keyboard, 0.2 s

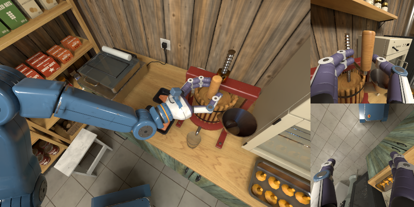R 89 479 -349, 0 100 0, -21 0 98, 126, tips 0 -75 146, 12 74 147, -12 74 147. L 127 356 269, 91 -7 41, 41 -1 -91, 40, tips 0 30 145, 12 -27 146, -12 -27 147. Camera 821, -11 84 54, 99 13 0

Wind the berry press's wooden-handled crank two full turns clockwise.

L> r1 w1 x1 thumb 0 0 1
